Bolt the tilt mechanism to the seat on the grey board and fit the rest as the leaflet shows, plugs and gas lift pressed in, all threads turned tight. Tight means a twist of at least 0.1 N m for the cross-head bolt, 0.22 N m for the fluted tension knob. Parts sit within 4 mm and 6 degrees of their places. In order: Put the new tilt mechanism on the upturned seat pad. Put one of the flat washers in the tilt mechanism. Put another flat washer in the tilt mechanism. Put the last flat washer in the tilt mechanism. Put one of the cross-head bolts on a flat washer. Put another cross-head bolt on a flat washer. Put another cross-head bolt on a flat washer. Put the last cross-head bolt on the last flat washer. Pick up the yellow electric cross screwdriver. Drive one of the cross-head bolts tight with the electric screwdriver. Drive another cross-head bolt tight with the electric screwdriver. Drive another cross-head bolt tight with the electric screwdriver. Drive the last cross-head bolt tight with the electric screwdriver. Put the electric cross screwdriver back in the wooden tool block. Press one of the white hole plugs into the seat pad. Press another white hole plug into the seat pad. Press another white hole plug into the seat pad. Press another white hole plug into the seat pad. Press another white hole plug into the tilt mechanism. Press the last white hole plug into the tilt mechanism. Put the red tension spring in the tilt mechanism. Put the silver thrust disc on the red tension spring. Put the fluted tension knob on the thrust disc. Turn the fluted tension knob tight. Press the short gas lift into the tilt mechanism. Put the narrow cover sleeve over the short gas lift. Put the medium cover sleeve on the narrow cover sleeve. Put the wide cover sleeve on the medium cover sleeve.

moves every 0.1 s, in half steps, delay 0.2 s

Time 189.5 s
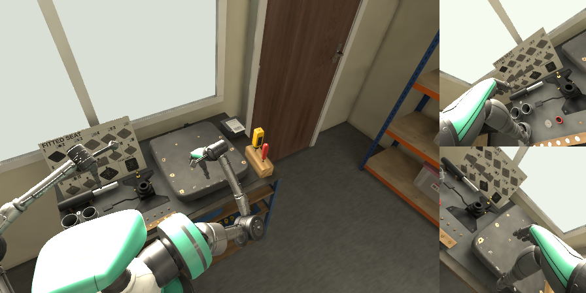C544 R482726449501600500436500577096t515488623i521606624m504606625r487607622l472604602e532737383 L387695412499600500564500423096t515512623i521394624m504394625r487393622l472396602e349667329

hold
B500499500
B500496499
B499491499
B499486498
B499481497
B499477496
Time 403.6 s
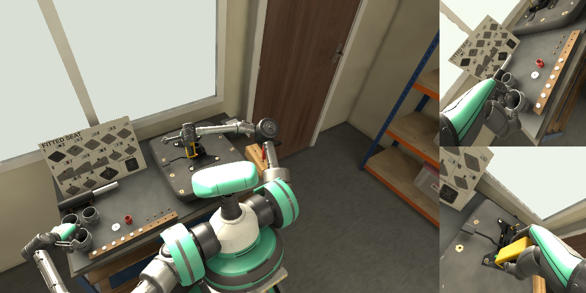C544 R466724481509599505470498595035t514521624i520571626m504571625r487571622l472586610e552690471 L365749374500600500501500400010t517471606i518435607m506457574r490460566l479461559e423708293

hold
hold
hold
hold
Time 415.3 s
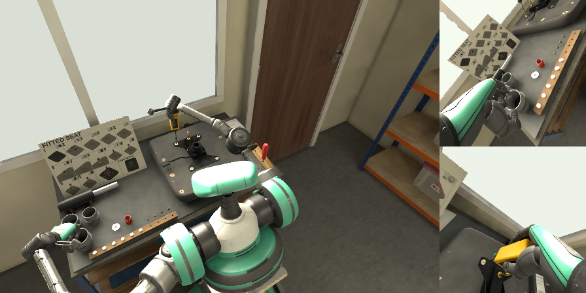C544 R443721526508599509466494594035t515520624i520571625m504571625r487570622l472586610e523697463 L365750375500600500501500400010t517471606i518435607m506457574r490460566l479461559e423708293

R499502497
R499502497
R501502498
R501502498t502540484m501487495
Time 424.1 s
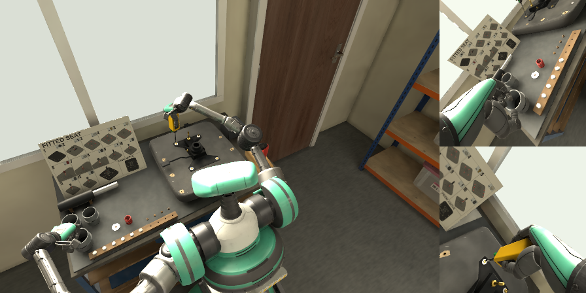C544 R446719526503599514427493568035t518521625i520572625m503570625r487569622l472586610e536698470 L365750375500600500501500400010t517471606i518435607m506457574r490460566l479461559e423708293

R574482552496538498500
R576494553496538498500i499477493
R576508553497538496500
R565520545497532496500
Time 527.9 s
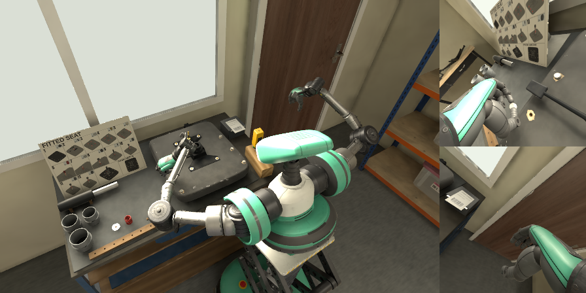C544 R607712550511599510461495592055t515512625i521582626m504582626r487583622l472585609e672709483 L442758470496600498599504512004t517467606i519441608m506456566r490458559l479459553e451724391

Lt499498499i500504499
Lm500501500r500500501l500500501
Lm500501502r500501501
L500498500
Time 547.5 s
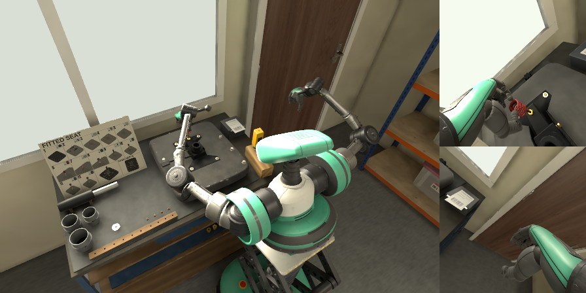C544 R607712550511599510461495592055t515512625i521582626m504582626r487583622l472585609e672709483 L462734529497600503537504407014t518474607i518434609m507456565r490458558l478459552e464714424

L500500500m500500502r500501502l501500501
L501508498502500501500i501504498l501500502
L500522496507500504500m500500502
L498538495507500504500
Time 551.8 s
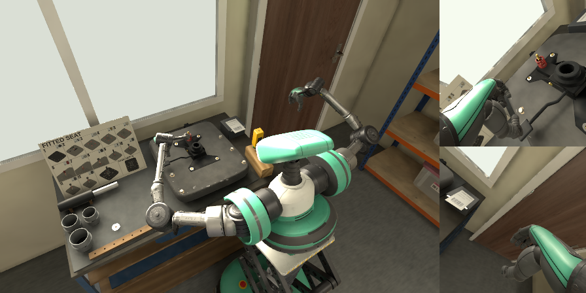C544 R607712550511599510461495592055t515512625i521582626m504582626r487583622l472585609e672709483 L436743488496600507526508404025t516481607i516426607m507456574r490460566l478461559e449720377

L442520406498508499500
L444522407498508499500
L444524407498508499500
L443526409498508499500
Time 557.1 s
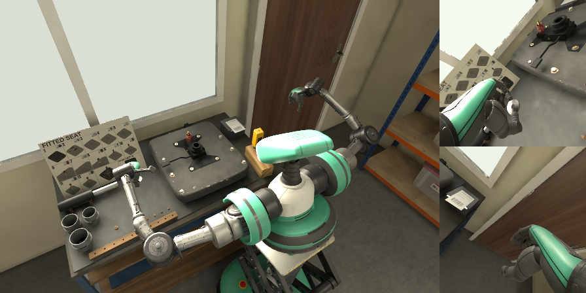C544 R607712550511599510461495592055t515512625i521582626m504582626r487583622l472585609e672709483 L414743452499600504517504401016t517475607i517433608m507455563r490458556l478458551e452714355

L556484590500492500500e485516574
L556488590500492500500e488512576
L556490590500492500500
L556492590500492500500
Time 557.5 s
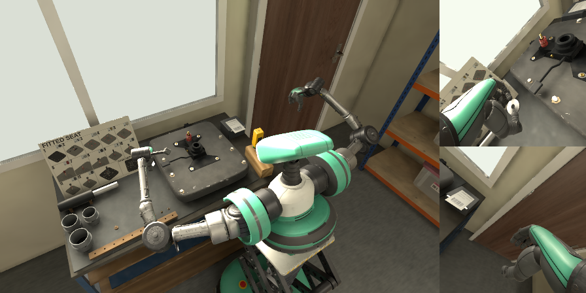C544 R607712550511599510461495592055t515512625i521582626m504582626r487583622l472585609e672709483 L426739472498600504522504403016t517475607i517433608m507455563r490458556l478458551e449718370

L556496590502492501500
L558498589502492501500
L558500589500492500500
L556502590500492500500
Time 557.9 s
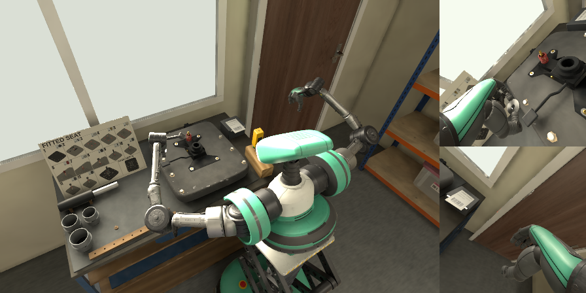C544 R607712550511599510461495592055t515512625i521582626m504582626r487583622l472585609e672709483 L438738491498600504528504404016t517475607i517433608m507455563r490458556l478458551e450720389

L556506590502494501500e525492584
L557508588502494501500
L555510587502492501500
L554514584
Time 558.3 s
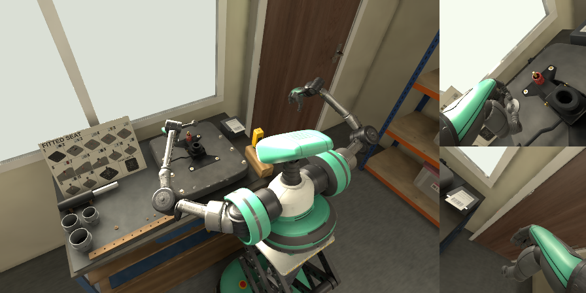C544 R607712550511599510461495592055t515512625i521582626m504582626r487583622l472585609e672709483 L450739511498600503533504406016t517475607i517433608m507455563r490458556l478458551e455719408

L544514570500496500500
L529512550
L514506524502500501500
L504502505
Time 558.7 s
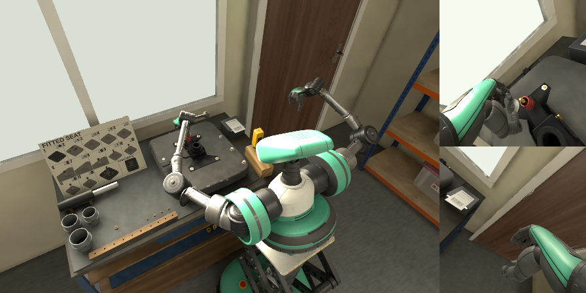C544 R607712550511599510461495592055t515512625i521582626m504582626r487583622l472585609e672709483 L461742527498600503537503407016t517475607i517433608m507455563r490458556l478458551e464719423

hold
L498500499
L500500500
L500502500
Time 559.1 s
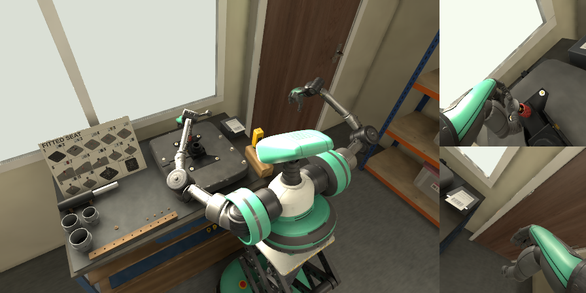C544 R607712550511599510461495592055t515512625i521582626m504582626r487583622l472585609e672709483 L462742529497600504537504407016t517475607i517433608m507455563r490458556l478458551e464719423

L501506498
L501510498
L500510500
L500508500
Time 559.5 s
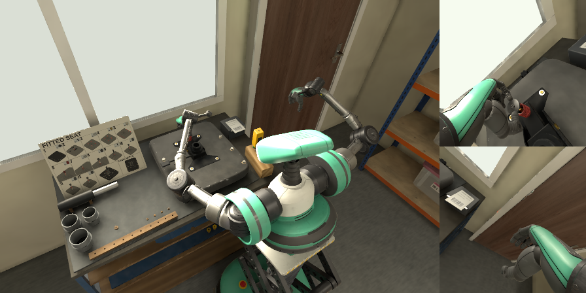C544 R607712550511599510461495592055t515512625i521582626m504582626r487583622l472585609e672709483 L462744529497600504537504407016t517475607i517433608m507455563r490458556l478458551e464720423

L500508500
L500510500
L498510499
L499510497
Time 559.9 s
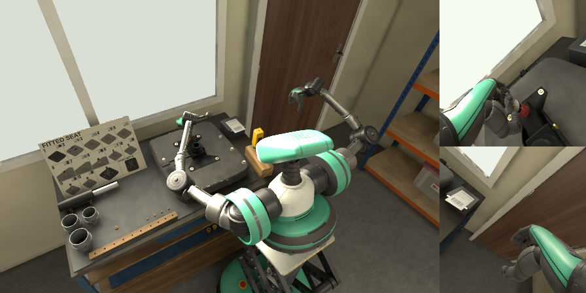C544 R607712550511599510461495592055t515512625i521582626m504582626r487583622l472585609e672709483 L462746529497600504537504407016t517475607i517433608m507455563r490458556l478458551e464721423

L501508498
L502508501
L500508500
L500510500
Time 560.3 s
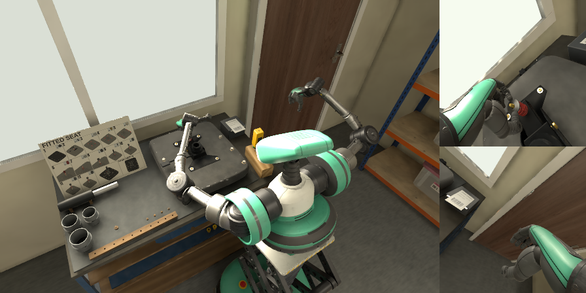C544 R607712550511599510461495592055t515512625i521582626m504582626r487583622l472585609e672709483 L462748529497600504537504407016t517475607i517433608m507455563r490458556l478458551e464722422

L500508500
L501506498
L501504498
L500498500
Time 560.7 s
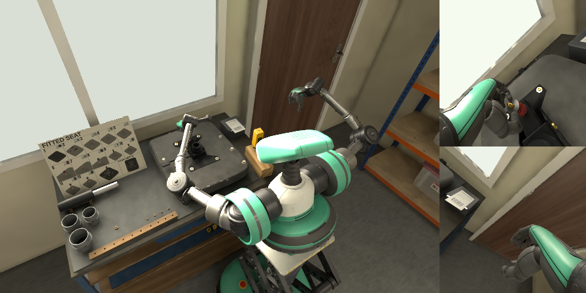C544 R607712550511599510461495592055t515512625i521582626m504582626r487583622l472585609e672709483 L462749529497600504537505407016t517475607i517433608m507455563r490458556l478458551e464722422

hold
hold
hold
hold
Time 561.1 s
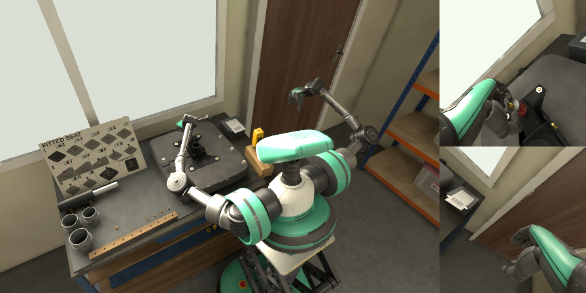C544 R607712550511599510461495592055t515512625i521582626m504582626r487583622l472585609e672709483 L462749529497600503537504407016t517475607i517433608m507455563r490458556l478458551e464722422

hold
Lt500497498i501504498r500499500
Lt500499500i500501500r500499500
Lt500501500i500499500r500501500
L501492498t500502500i500498500r500501500
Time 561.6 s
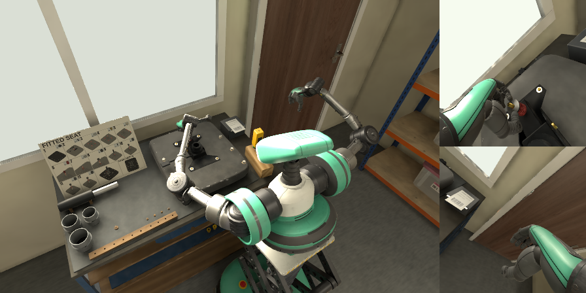C544 R607712550511599510461495592055t515512625i521582626m504582626r487583622l472585609e672709483 L462749529497600504537504407016t517475607i517433608m507455563r490458556l478458551e464722422

L499470497t500503500i500497500
L493444492500498500500t499506500i499493500m500501504r500500503l500501501
L474430472498488499500i499494499m500501506r500501504l501503503
L454428450498476499500m500500506l500502505
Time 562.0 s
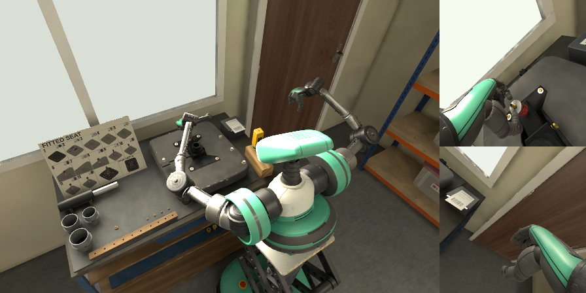C544 R607712550511599510461495592055t515512625i521582626m504582626r487583622l472585609e672709483 L462743529497600504537504407021t517478607i517429608m507455563r490459557l478459552e464720422

L441436433498470499500m500500506r500501506
L435448428498468499500m500500505l500500503
L432458424498466499500m500501504r500500504e471482452
L432466424498464499500l501500502e473482449
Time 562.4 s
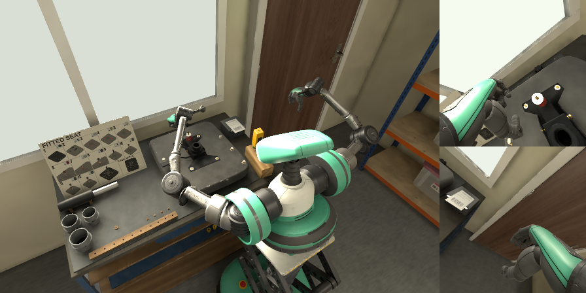C544 R607712550511599510461495592055t515512625i521582626m504582626r487583622l472585609e672709483 L450730516497600502555503417026t516482607i516425607m507456572r490460564l478461557e458715415

L430472423498464499500m500500501r500500502
L430476420498466499500l500500502
L428482419498466499500
L428484419498466499500l500500501
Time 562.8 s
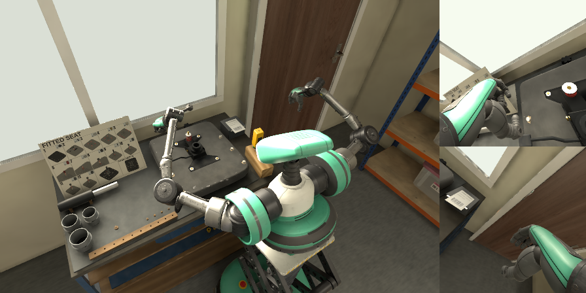C544 R607712550511599510461495592055t515512625i521582626m504582626r487583622l472585609e672709483 L435724499498600501575502434026t516482607i516425607m507457574r490460566l479461559e453712404

L428488419498466499500
L428490419498466499500e488490455
L428494419498464499500
L428498419498466499500
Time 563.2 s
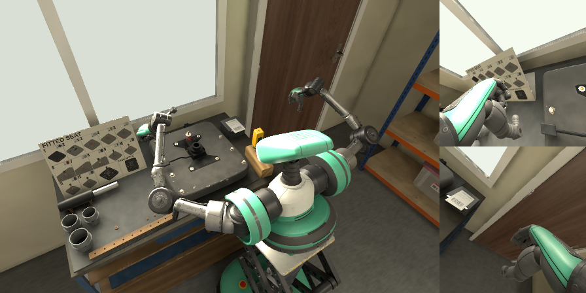C544 R607712550511599510461495592055t515512625i521582626m504582626r487583622l472585609e672709483 L417721479499600500591501459026t516482607i516425607m507456574r490460566l479461560e450712394

L427504421498468499500
L430508423498470499500
L443510437497478501500
L459508455499488502500
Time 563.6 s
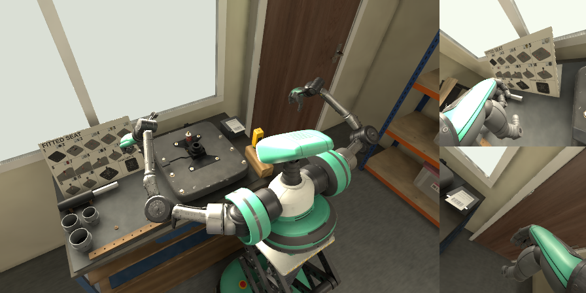C544 R607712550511599510461495592055t515512625i521582626m504582626r487583622l472585609e672709483 L403722464500600499598500479026t516482607i516425607m507456574r490460566l479461560e449711385

L479504475500496500500
L493502492
L500500500
hold
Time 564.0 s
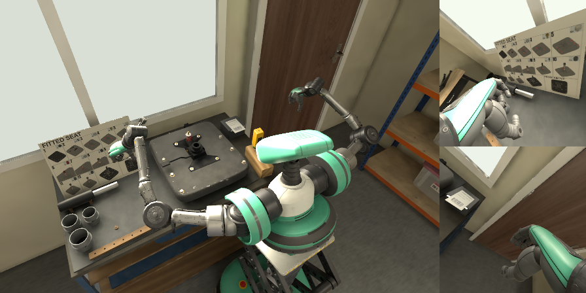C544 R607712550511599510461495592055t515512625i521582626m504582626r487583622l472585609e672709483 L398723458500600499599500484026t516482607i516425607m507456574r490460566l479461560e448712382

hold
Lt501501504i500497506m499500505
Lt502509512i501487514m499497522
Lt501519516i503476516m498475542
Lt498527512i505475510m500451544
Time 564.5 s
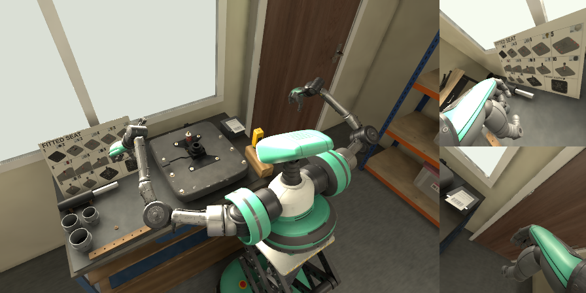C544 R607712550511599510461495592055t515512625i521582626m504582626r487583622l472585609e672709483 L398723458500600499599500484030t517484612i516420615m506457581r490460566l479461560e448712382

Lt498521505i505487504m499442528
Lt498512500i505495500m502463509
Li503498500m501480501
hold
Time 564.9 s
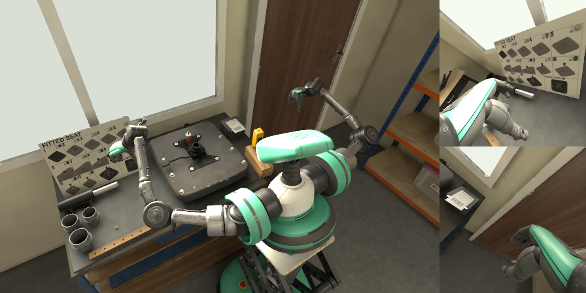C544 R607712550511599510461495592055t515512625i521582626m504582626r487583622l472585609e672709483 L398723458500600499599500484096t515511623i523397625m505399625r490460566l479461560e448712382

Lt500501500
B500500498
B499500488
B499501473
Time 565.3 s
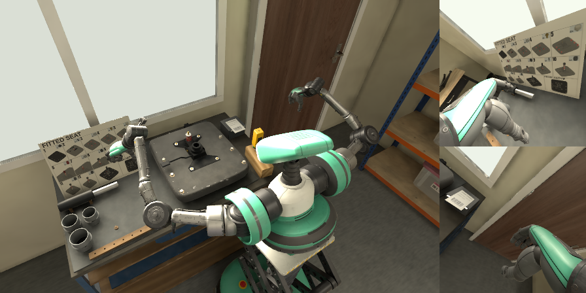C544 R607712550511599510462495592055t515512625i521582626m504582626r487583622l472585609e672709483 L398723459500600499599500484096t515512623i523394624m506393626r490460566l479461560e448712382

B498502457
B497502445
B497502436
B497502431
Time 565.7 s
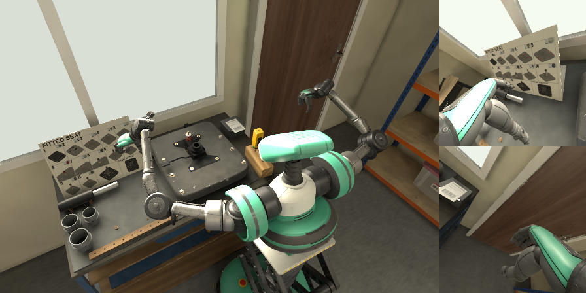C544 R629712543512599508475495597055t515512625i521582626m504582626r487583622l472585609e682709471 L409723482500600499595500470096t515512623i524394624m506393626r490460566l479461560e448712396

B497503429
B497503433
B497502440
B497501451
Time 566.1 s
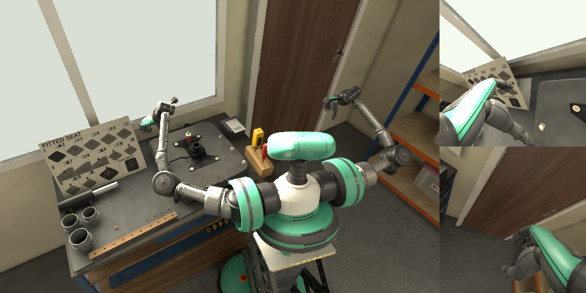C544 R656712530513599506493495600055t515512625i521582626m504582626r487583622l472585609e696709446 L429723510499600499588500453096t515512623i524394624m506393626r490460566l479461560e452712422

B498501465
B499501481
B500501493
B501501495
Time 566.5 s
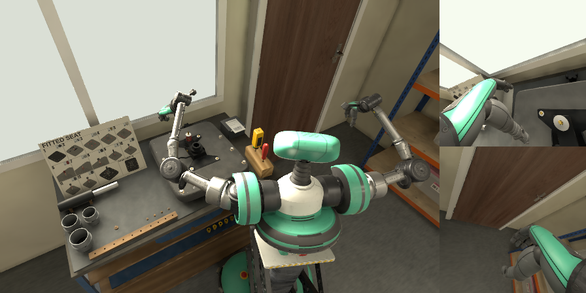C544 R672712520513599504504495600055t515512625i521582626m504582626r487583622l472585609e702709431 L444723525499600499583500444096t515512623i524394624m506393626r490460566l479461560e457712435

B502501494
hold
B500500498
B500500497
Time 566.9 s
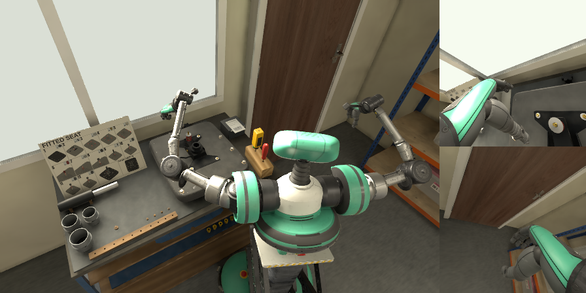C544 R673712519514599504505495600055t515512625i521582626m504582626r487583622l472585609e702709430 L445723528499600499582500443096t515512623i524394624m506393626r490460566l479461560e457712437

B501501496
B501501495
B501501493
B501502491
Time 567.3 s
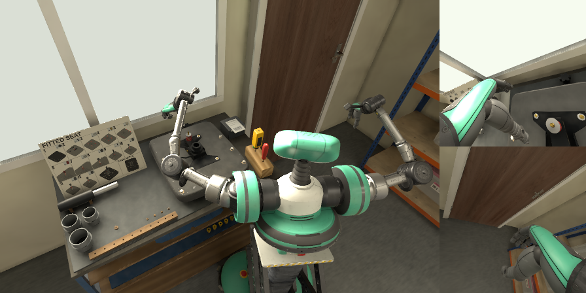C544 R674712518514599504506495600055t515512625i521582626m504582626r487583622l472585609e702709429 L446723529499600499581500442096t515512623i524394624m506393626r490460566l479461560e457712438

B502502490
B502502489
B502502488
B502502487
